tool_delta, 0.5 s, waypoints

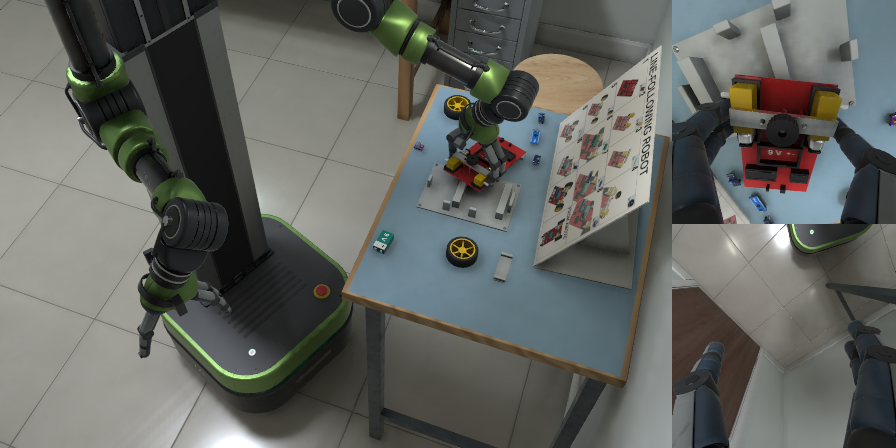R -304 1058 595, 0 100 0, 82 0 58, 126, tips 0 -75 146, 12 74 147, -12 74 147. L 241 1212 1062, -2 99 -11, -72 6 69, 93, tips 0 54 145, 12 -56 146, -12 -56 147. Base. Camera 2059, -4 80 60, 100 5 0

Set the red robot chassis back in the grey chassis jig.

R500500500t500500500i500500500m500500500 L502499485504496500485t500463496i500531499m500530499
